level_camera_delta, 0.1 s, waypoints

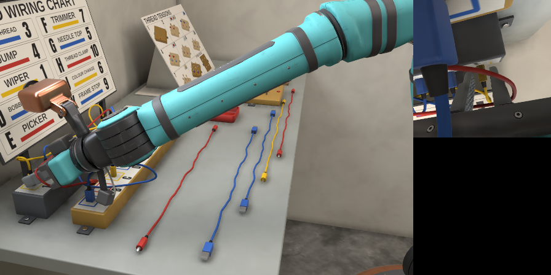R -321 384 674, -85 47 23, -26 0 -97, 23. Base. Camera 455, 0 41 91, 100 0 0

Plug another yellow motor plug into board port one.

R503499499499499501501 B500500500
